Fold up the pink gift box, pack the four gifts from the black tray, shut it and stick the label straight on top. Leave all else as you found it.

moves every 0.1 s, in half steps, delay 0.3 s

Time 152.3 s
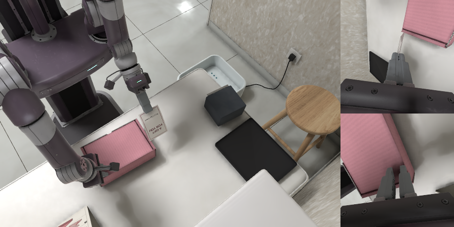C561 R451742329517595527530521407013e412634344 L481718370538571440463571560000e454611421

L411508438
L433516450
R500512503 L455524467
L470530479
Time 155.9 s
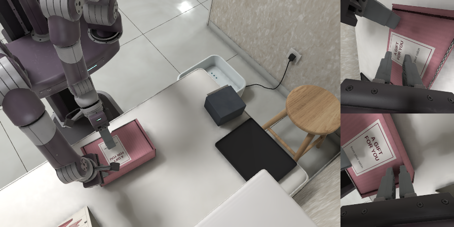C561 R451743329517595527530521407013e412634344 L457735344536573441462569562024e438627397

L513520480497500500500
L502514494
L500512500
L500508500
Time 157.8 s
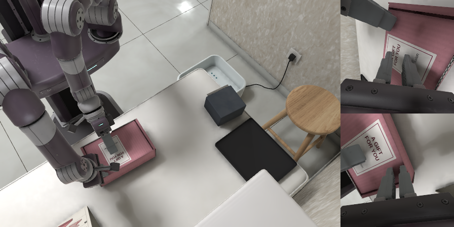C561 R451743329517595527530522407013e412634344 L454741348537570439463572559023e434633395

R496468499 L484456530509500505500
R496466499 L492454514
R499480502 L497478508503498502500
L499496502
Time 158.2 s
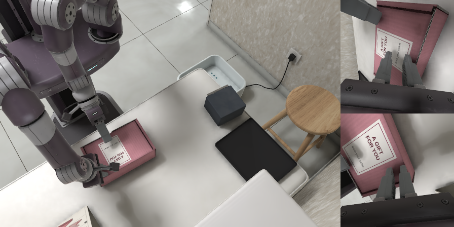C561 R450740329517595528530522407014e411633345 L449737357536572440463570561024e430628401

R500498500 L500500500502500501500
hold
hold
hold
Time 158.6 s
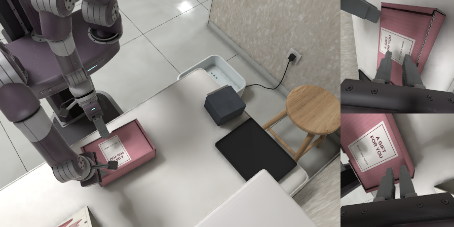C561 R450738328517595528530522407014e410631346 L449735357536573442462568562024e431625403

hold
hold
L503498502
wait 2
L499500502
hold
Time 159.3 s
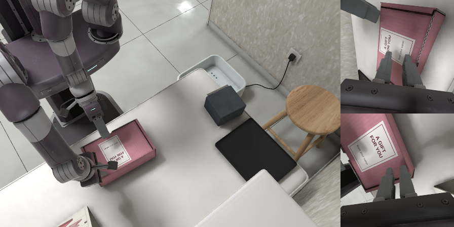C561 R450738328517595528530522407014e410631346 L449735357536573442462568562024e431624403

R487490500500500500540 L511494511500500500540
R454468494500500500540 L541482532498500499540
R423446491500500500540 L566470552497500498540
R412438489500500500539 L576466559497500498531e560468537
R425448492 L577466560e565468540
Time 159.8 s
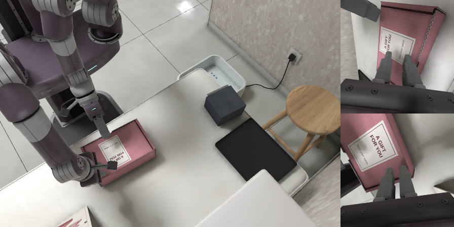C561 R448736328517595528530522407040e407628346 L451734359536573442462568563047e434623405

R458472495 L577466560498498499500e564470558
L578468559498498499500e559472571
L580466560
L566470552498498499500
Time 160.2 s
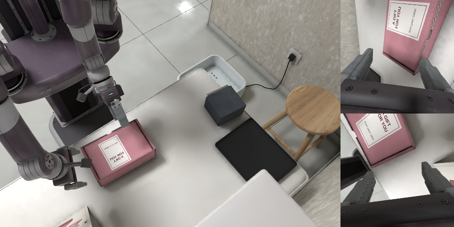C561 R432725326518594527530521407093e397619348 L467727371536572441463569561093e447616414

L535482530
L511494509500500497500
hold
hold
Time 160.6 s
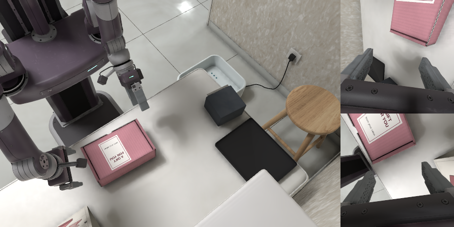C561 R432725326517595528530522407093e397620348 L482721382537571440462570560093e456612427

hold
hold
R498498503
hold
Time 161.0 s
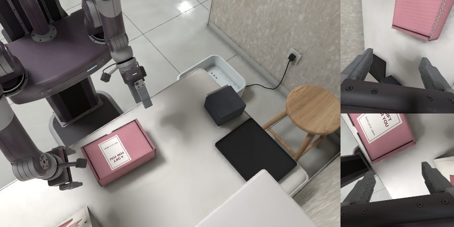C561 R431725326517595528530522407093e397620348 L483721382537571440463571560093e456612427

R499498502
hold
hold
hold
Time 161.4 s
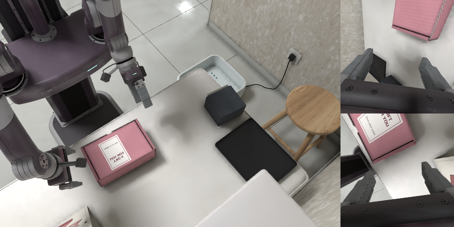C561 R431725326517595528530522407093e397620348 L483721382537571440463571560093e456612427

hold
hold
hold
hold
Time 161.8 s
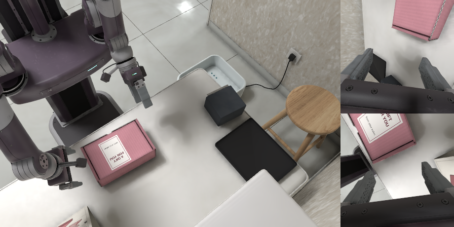C561 R431725326517595528530522407093e397620348 L483721382537571440463571560093e456612427

hold
hold
hold
hold
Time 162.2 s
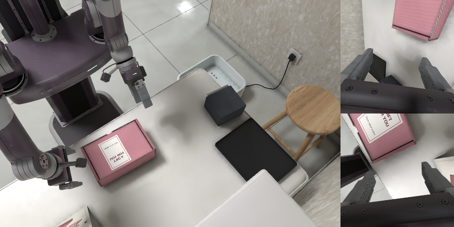C561 R431725326517595528530522407093e397620348 L483721382537571440463571560093e456612427

done
